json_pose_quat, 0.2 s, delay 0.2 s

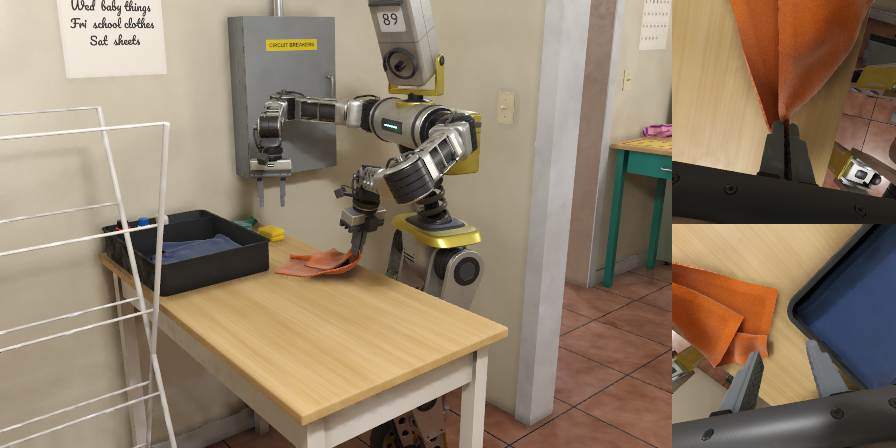R 410 -141 192, 2 5 -100, 95 -30 1, 46. L 248 73 95, 7 -25 -97, -97 -25 0, 3. Base. Camera 901 1529 631, -36 -89 -28, -92 38 -1
{"right": {"position": [0.410, -0.141, 0.192], "rotation": [0.014, -0.807, -0.590, -0.023], "gripper": 0.046}, "left": {"position": [0.248, 0.073, 0.095], "rotation": [0.079, 0.785, -0.605, 0.106], "gripper": 0.003}, "base": [0.000, 0.000, 0.000]}

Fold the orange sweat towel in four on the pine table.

{"right": {"position": [0.411, -0.108, 0.192], "rotation": [0.002, -0.794, -0.608, 0.000]}, "left": {"position": [0.249, 0.120, 0.094], "rotation": [0.077, 0.786, -0.604, 0.105], "gripper": 0.000}}
